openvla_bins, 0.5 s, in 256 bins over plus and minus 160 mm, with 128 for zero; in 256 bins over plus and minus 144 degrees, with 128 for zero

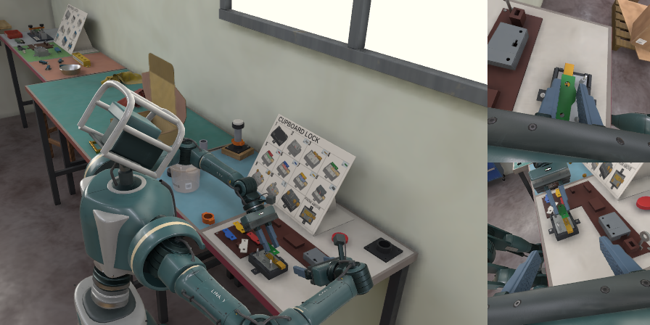R 192 287 1302, -38 6 92, 90 -19 38, 89. L 88 268 1498, 40 90 -18, -82 26 -51, 25. Base. Camera 1024, 2 -88 -48

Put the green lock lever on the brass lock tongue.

128 128 128 128 128 128 206 128 137 129 128 128 128 53 128 128 128
